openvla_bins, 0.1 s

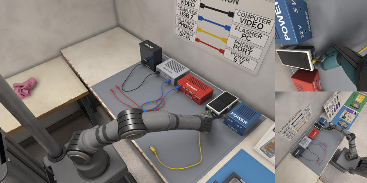R 355 106 923, 35 -57 75, 15 82 55, 0, tips 17 31 104, 14 46 105, 5 38 53. Base. Camera 796, -11 -70 -70

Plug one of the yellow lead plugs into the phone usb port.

128 127 128 129 128 128 1 128 129 127 128 127 127 128 128 128 128 128 128
